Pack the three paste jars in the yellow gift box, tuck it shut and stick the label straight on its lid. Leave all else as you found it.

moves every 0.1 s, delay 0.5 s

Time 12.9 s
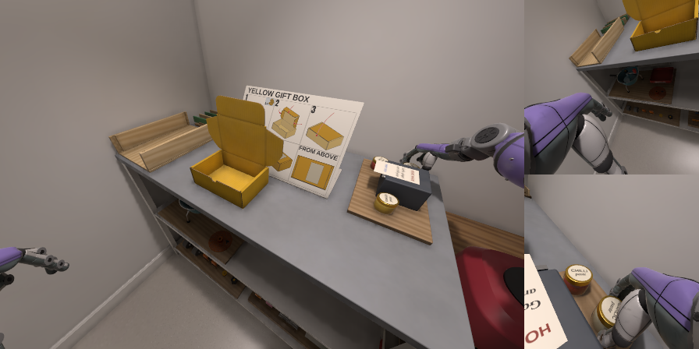C537 R630596379486598513506488599048t515513625i524576626m506576626r490540566e615543279 L411583276503599490528490405096t515512623i523394624m506394625r490460566e383559194 E483538

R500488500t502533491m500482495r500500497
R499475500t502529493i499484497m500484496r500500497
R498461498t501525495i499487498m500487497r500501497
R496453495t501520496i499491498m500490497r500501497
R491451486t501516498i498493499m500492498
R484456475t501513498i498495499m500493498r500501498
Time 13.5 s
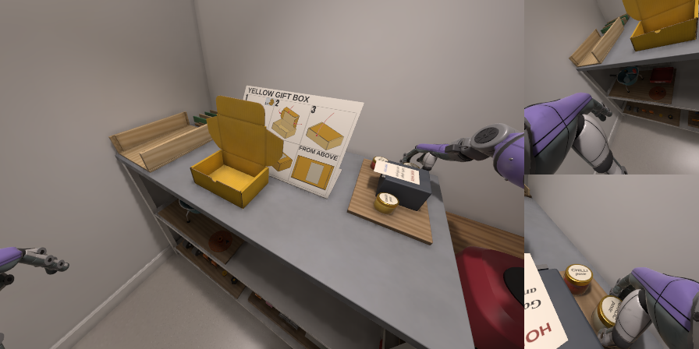C537 R630596379487598512505488599043t516517624i524575625m506575625r490540561e615542279 L411583276503599490528490405096t515512623i523394624m506394625r490460566e383559194 E483538

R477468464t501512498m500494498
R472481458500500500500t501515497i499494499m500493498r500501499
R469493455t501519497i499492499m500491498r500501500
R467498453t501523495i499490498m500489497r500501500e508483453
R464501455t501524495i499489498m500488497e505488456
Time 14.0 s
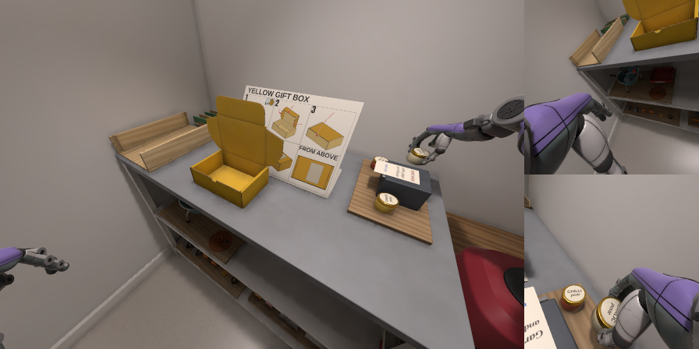C537 R628577376487598513506488599044t515516624i524574625m506575625r490541557e618538274 L411583276503599490528490405096t515512623i523394624m506394625r490460566e383559194 E483538

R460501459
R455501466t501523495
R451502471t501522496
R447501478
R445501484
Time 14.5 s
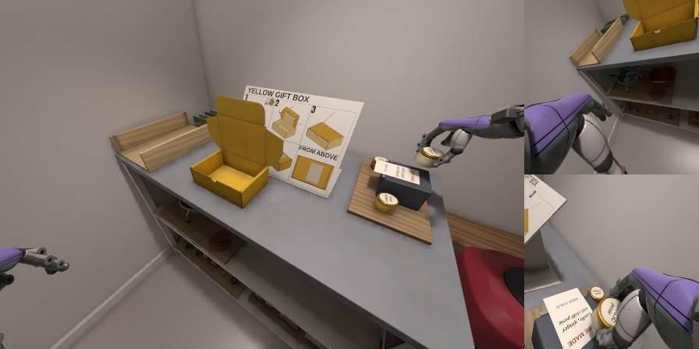C537 R614567355488598513506487599044t515516624i524575625m506575625r490543556e625528250 L411583276503599490528490405096t515512623i523394624m506394625r490460566e383559194 E483538

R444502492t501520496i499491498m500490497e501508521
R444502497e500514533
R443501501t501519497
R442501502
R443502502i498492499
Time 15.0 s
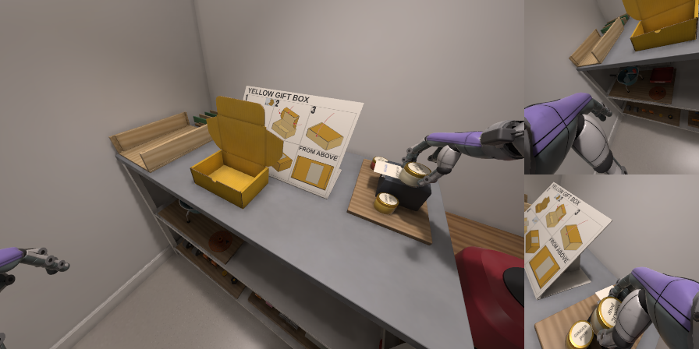C537 R591568338488598513506487599044t515516624i524574625m506575626r490543556e625524238 L411584276503599490528490405096t515512623i523394624m506394625r490460566e383559194 E483538

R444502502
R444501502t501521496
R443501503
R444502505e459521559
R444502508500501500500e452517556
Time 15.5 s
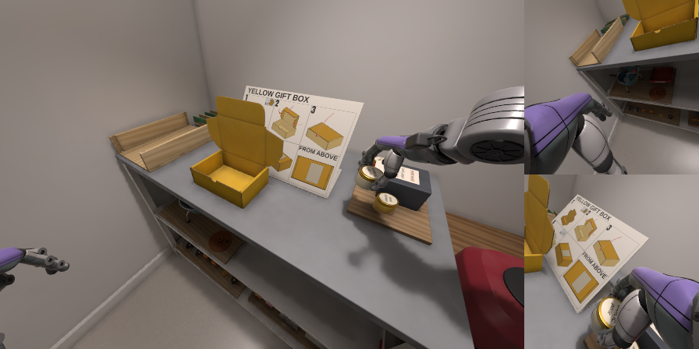C537 R561569336487598513506488599044t515516624i524574625m506574625r490543556e624530256 L411583276503599490528490405096t515512623i523394624m506394625r490460566e383559194 E483538

R445502511e447514550
R445503514500502500500e446512543
R447504518500502500500t501520496
R449503522500503500500
R450504526500503500500
